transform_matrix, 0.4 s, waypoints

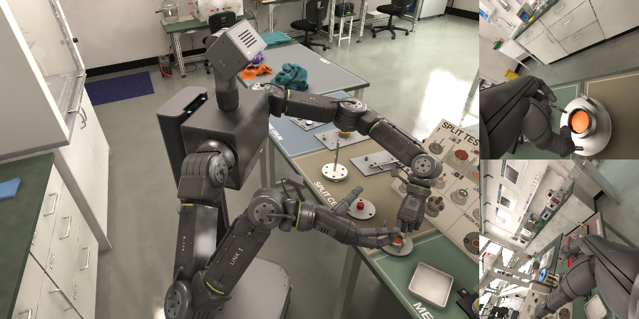R 476 -273 409, 69 73 5, 71 -65 -27, 81, tips 13 -10 103, 18 89 104, 3 90 105, -11 90 102, -24 88 86. L 581 13 78, 1 0 -100, 21 98 0, 28, tips 13 -11 90, 13 -67 91, 5 -37 60, -8 -35 53, -18 -34 47. Base. Camera 434 -729 852, -36 72 -60, 92 39 -8
right matrix: 0.166 0.708 0.686 0.476 -0.218 -0.652 0.726 -0.273 0.962 -0.270 0.046 0.409; gripper: 0.081; thumb: 0.013 -0.010 0.103; index: 0.018 0.089 0.104; middle: 0.003 0.090 0.105; ring: -0.011 0.090 0.102; little: -0.024 0.088 0.086
left matrix: -0.978 0.208 0.008 0.581 0.208 0.978 0.001 0.013 -0.007 0.002 -1.000 0.078; gripper: 0.028; thumb: 0.013 -0.011 0.090; index: 0.013 -0.067 0.091; middle: 0.005 -0.037 0.060; ring: -0.008 -0.035 0.053; little: -0.018 -0.034 0.047
base: 0.000 0.000 0.000

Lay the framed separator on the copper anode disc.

right matrix: 0.165 0.708 0.687 0.475 -0.217 -0.653 0.726 -0.272 0.962 -0.269 0.046 0.409
left matrix: -0.995 -0.103 0.007 0.498 -0.103 0.995 0.001 0.140 -0.007 0.001 -1.000 0.115; gripper: 0.030; thumb: 0.013 -0.010 0.090; index: 0.013 -0.069 0.091; middle: 0.005 -0.037 0.061; ring: -0.008 -0.034 0.055; little: -0.018 -0.034 0.049
